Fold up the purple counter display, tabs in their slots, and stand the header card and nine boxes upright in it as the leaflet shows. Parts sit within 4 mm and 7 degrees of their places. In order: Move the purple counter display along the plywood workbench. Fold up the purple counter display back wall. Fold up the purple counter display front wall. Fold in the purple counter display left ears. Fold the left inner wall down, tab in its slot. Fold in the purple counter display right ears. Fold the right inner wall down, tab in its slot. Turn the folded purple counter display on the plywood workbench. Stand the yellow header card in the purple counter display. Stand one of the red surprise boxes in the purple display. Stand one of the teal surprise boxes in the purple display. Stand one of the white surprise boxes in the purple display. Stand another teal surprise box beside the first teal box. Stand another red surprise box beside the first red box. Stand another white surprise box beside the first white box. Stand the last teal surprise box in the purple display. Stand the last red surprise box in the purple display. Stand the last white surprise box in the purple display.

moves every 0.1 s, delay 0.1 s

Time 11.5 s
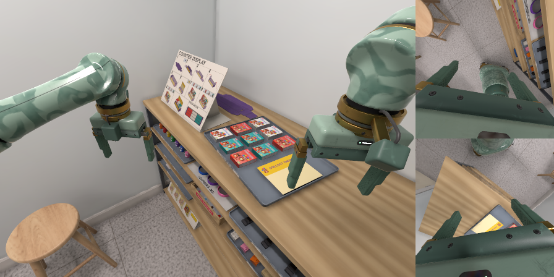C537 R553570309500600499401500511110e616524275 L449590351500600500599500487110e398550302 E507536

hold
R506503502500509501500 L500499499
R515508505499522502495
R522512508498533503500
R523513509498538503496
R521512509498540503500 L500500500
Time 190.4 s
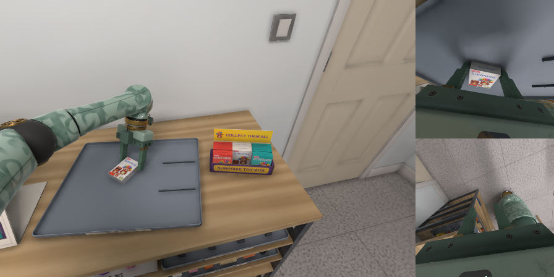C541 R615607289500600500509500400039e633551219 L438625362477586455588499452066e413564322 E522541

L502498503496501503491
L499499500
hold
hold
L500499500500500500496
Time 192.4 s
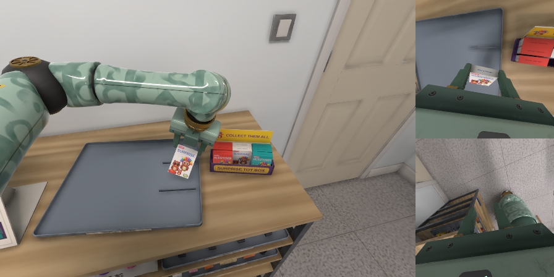C541 R615607289500600500509500400039e633550219 L490596351476591533595530486058e429539330 E522541

L566489495533499484500
L562496497525502483500e544511500
L556500499518503482500e532524499
L543502500511503485500
L531504500507503489500
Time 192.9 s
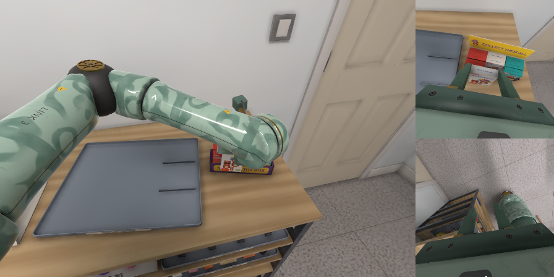C541 R615607289500600500509500400039e633551219 L522593349499570571600505496058e452541331 E522541

L516502500503502494500
L504501500
hold
L499500501500500500500
hold
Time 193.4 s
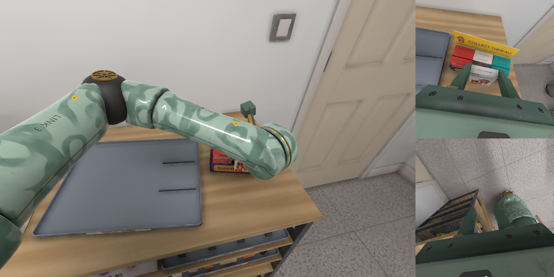C541 R615607289500600500509500400039e633551219 L528594349506567574600497494058e456545330 E522541

L500500502501500500500
L499499511507501500500
L498499521512502500500
L498505522511502499500
L498512517506501499500
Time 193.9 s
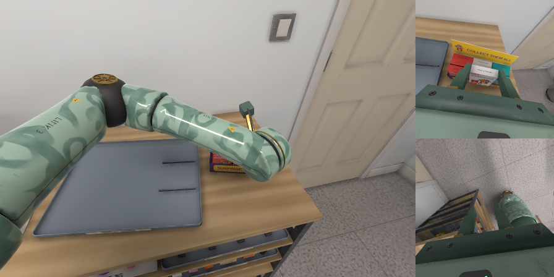C541 R615607289500600500509500400039e633551219 L528594355508559581600498492058e455547330 E522541

L498518510
L499521503
L499520498
L499521496498500501504
L499518496
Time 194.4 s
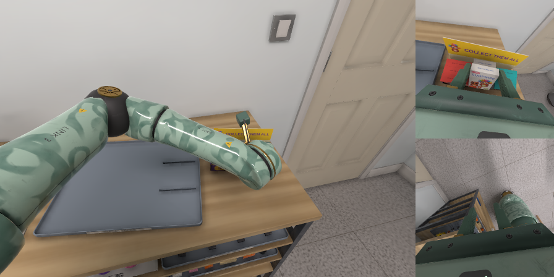C541 R615607289500600500509500400039e633551219 L528600359508554584600498491059e455552331 E522541

L498515495
L498514495496501500500
hold
hold
hold
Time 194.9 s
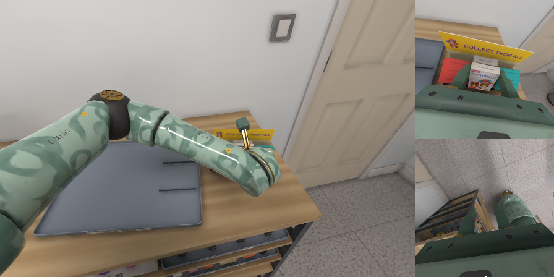C541 R615607289500600500509500400039e633551219 L528602358509553584600497491058e455554330 E522541

hold
hold
L498498499
L495487498496499501500e496487502
L478483495491495504500e486480504
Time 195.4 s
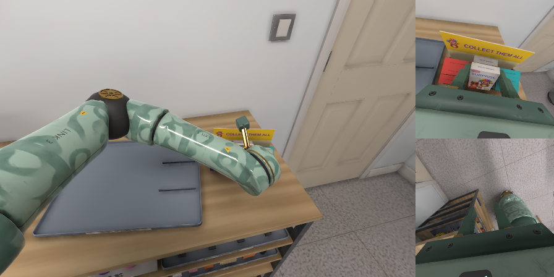C541 R615607289500600500509500400039e633551219 L527601357509555583600498491058e455553330 E522541

L457485490485492508500e475477504
L441496488478488508500
L435505489472485505500
L434511491468484499500
L437513492465484494506
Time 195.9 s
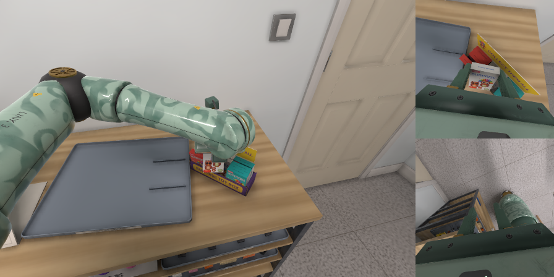C541 R615607289500600500509500400039e633551219 L502598352490581558599507508057e439544331 E522541

L441515493464483492500
L444515495465482491500
L445516498467479491500
L444518501470476491500
L444521505476473489500
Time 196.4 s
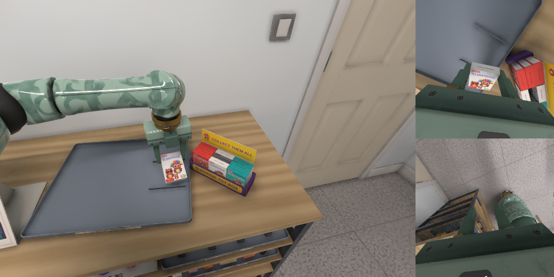C541 R615607289500600500509500400039e633551219 L472607350495600497592506538058e410546323 E522541

L446523508482473487500
L454525509489476486500
L465527509494481487500
L480527505498489492500
L493524502500496497510
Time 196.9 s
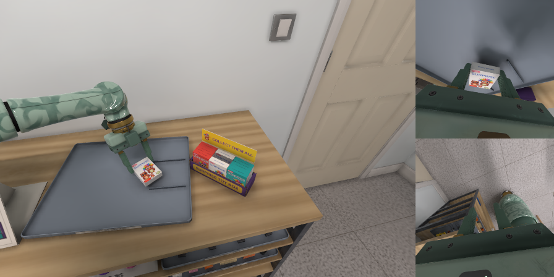C541 R615607289500600500509500400039e633551219 L448620354525594475570501572058e393551312 E522541

L500514500
hold
hold
L499500500499500499500
L495500504490500491500
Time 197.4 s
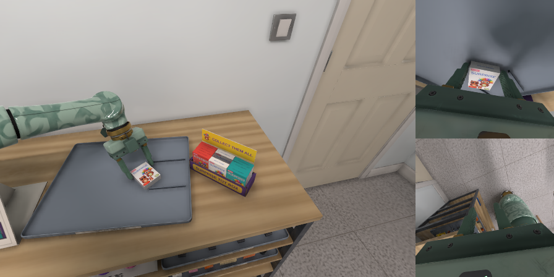C541 R615607289500600500509500400039e633551219 L448625355526593476569500573068e392554311 E522541

L491499508483501483496
L493498507488501486500
L498499502495500494489
L500499499
hold
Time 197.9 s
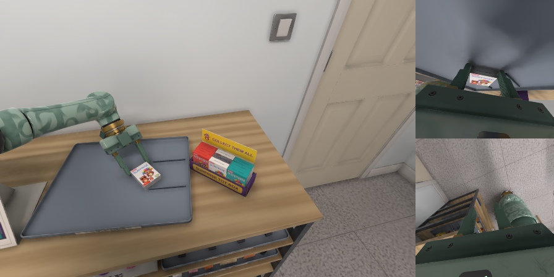C541 R615607289500600500509500400039e633551219 L445625357542582460569500572058e397557314 E522541

hold
L500500500500500500496
hold
hold
L500487499
L502475499501501501500
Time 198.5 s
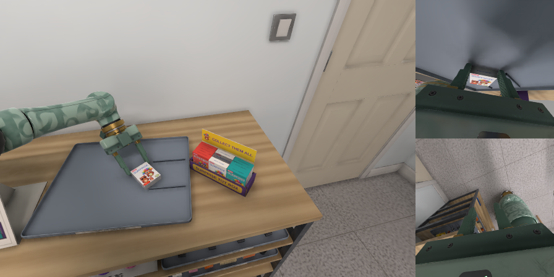C541 R615607289500600500509500400039e633551219 L445625357541582460569500572058e398557314 E522541

L514468497502506504500
L528470495503513508500
L542473493507519512500
L551475491513523514500
L553478491521523513500
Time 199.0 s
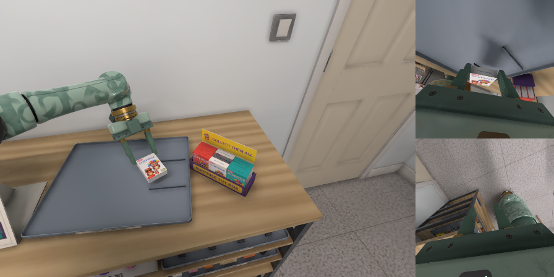C541 R615607289500600500509500400039e633551219 L456611355525588460580504560058e401551318 E522541

L553479492527522512500
L550480494531520512500
L549481495532518511500
L551482496533517511500
L553482496533516510500
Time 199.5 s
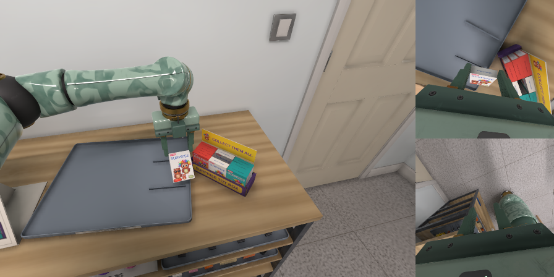C541 R615607289500600500509500400039e633551219 L483600352494600504596505527058e417544326 E522541

L558484497534517507500
L561487497532517503500
L559492498528515499500e549506503
L553496499523512495500
L541499500516509493500
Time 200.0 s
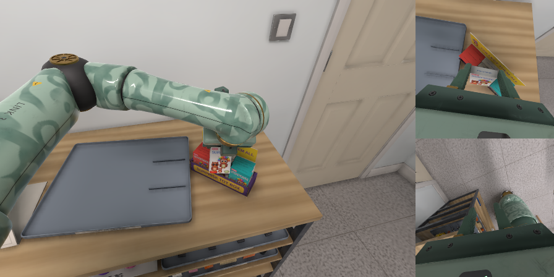C541 R615607289500600500509500400039e633551219 L513592350494579561600506501058e445539331 E522541

L530501500511507494500
L515502500
hold
L500500501500500500500
L499500500
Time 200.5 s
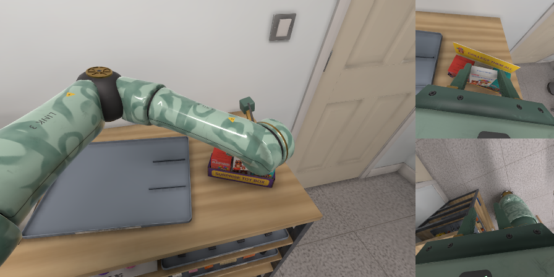C541 R615607289500600500509500400039e633551219 L527592350507567574600499491058e454544331 E522541

hold
hold
L497500491498505500500
L495500481496510501500
L494500478499511500500
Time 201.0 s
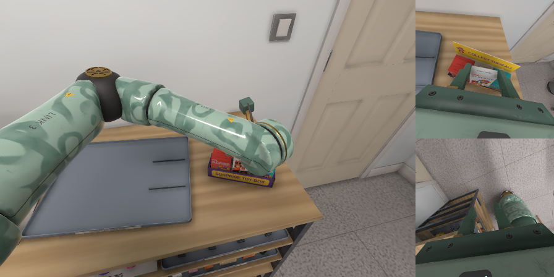C541 R615607289500600500509500400039e633551219 L527592349509568573599499489058e453544331 E522541

L494499481503509499500
L496499489
hold
L500500500
hold
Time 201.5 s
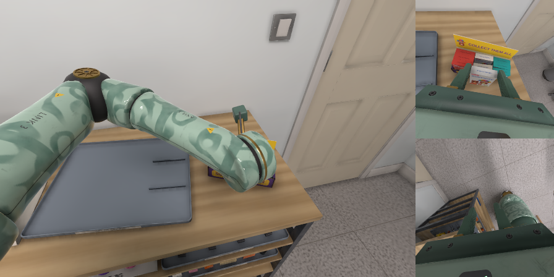C541 R615607289500600500509500400039e633551219 L525592341518567572597499476058e449544331 E522541

hold
hold
hold
hold
L502500511507500499500
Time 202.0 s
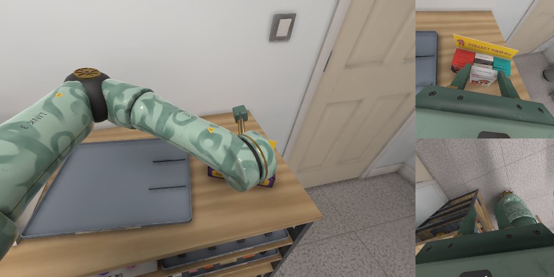C541 R615607289500600500509500400039e633551219 L525592342518567572597499477058e449544331 E522541

L504501522512500497500
L504508522510501497500
L503516515505501499500
L501521507
L500523501501500500500
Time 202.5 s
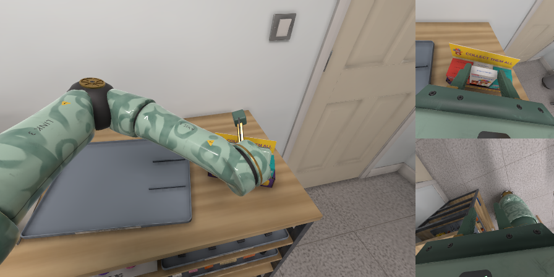C541 R615607289500600500509500400039e633551219 L527596350520557580597499476058e449549331 E522541

L500518499
L499511498
L498507496
L498505495e501500500
hold
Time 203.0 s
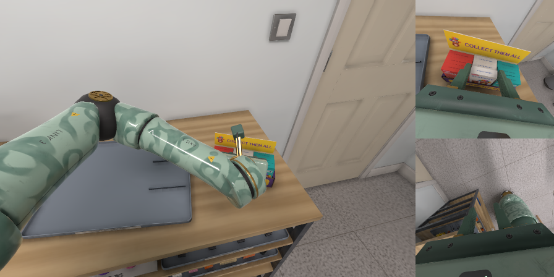C541 R615607289500600500509500400039e633551219 L526604349520556580597500476058e449555330 E522541

hold
L500500499
hold
L500500499500500500510
L500500499499500500505
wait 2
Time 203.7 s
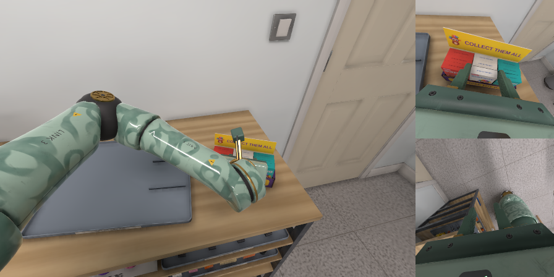C541 R615607289500600500509500400039e633551219 L526605349520556580597500476058e450554330 E522541

L499498499
L497491491
L493483484
L482481487495498504500
L468484496488497510505
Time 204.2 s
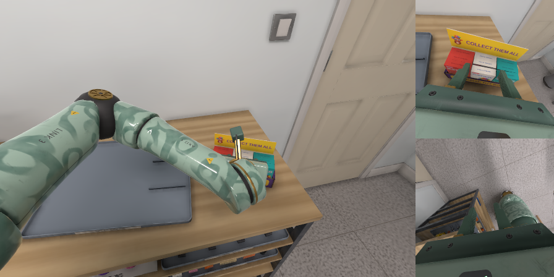C541 R615607289500600500509500400039e633551219 L525602345520557580597499476063e449553330 E522541

L453492509477497513500
L442498517468498512500
L442499517467499506500
L449498513471499502500
L461498511480500499500
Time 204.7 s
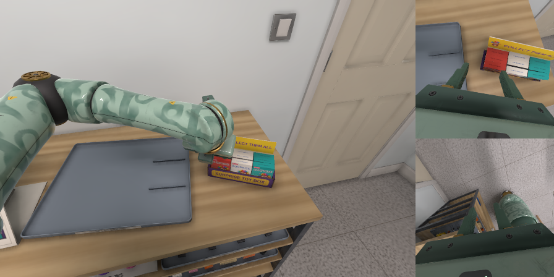C541 R615607289500600500509500400039e633551219 L501598349505587550597507477068e426545329 E522541

L473499509487500497500
L485500505
L495500502498500499500
hold
hold
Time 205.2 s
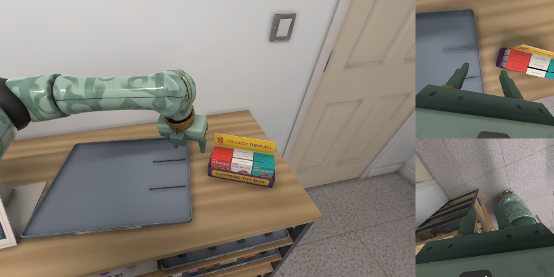C541 R615607289500600500509500400039e633551219 L489598353508595530597499476068e412545325 E522541

hold
hold
hold
hold
hold
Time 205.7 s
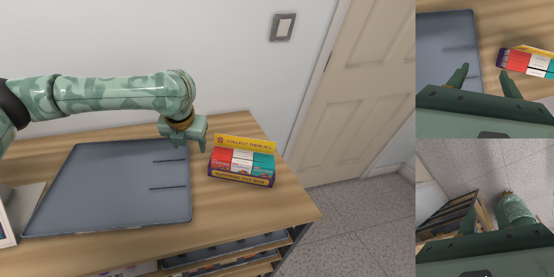C541 R615607289500600500509500400039e633551219 L489598353508595530597499476068e412545325 E522541

hold
hold
hold
